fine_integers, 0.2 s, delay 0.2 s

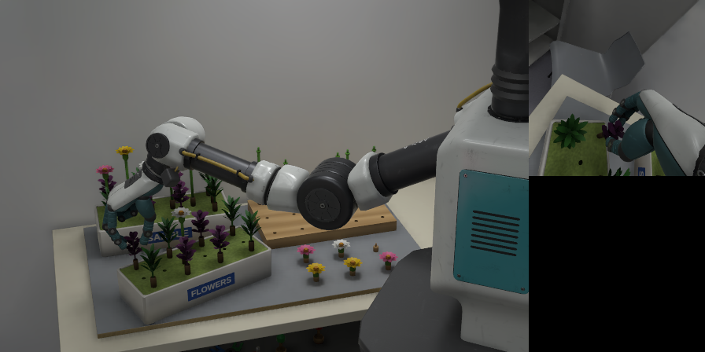R 689 -141 139, 0 0 -100, 87 50 -1, 23, tips 14 27 124, 24 64 125, 6 65 125, -10 43 56, -22 42 51. Base. Camera -162 1010 989, 40 -80 -46, -90 -43 -2
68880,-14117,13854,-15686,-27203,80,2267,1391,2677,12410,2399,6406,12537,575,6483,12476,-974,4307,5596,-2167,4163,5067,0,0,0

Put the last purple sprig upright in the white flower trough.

68822,-14169,13696,-15678,-27192,92,4583,1408,1173,12418,2455,8157,12549,572,8057,12481,-974,4107,5896,-2167,4063,5467,7,-3,-1
